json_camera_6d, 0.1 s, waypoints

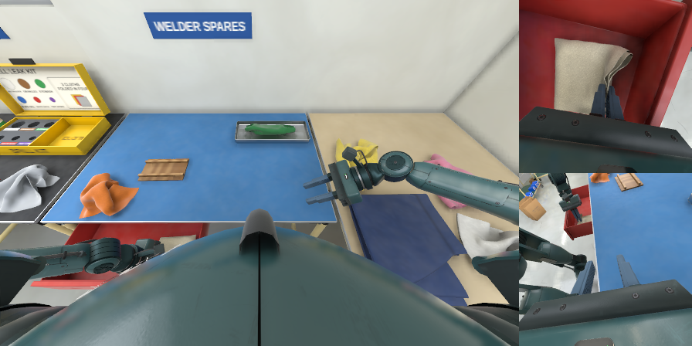R 144 57 499, -82 34 45, 1 -79 61, 41. L -309 302 571, 26 53 81, 0 83 -55, 4. Base. Head 0 52. Camera 1336, 0 -62 -78
{"right": {"position": [0.144, 0.057, 0.499], "rotation": [-0.567, -0.509, -0.648, 0.008, -0.789, 0.614], "gripper": 0.041}, "left": {"position": [-0.309, 0.302, 0.571], "rotation": [0.966, -0.144, -0.217, 0.001, 0.835, -0.551], "gripper": 0.004}, "base": [0.000, 0.000, 0.000], "head": [0.000, 0.899]}

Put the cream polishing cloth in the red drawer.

{"right": {"position": [0.145, 0.057, 0.499], "rotation": [-0.567, -0.509, -0.648, 0.008, -0.789, 0.614], "gripper": 0.041}, "left": {"position": [-0.309, 0.304, 0.569], "rotation": [0.966, -0.138, -0.220, -0.002, 0.842, -0.539], "gripper": 0.004}, "base": [0.000, 0.000, 0.001], "head": [0.000, 0.899]}
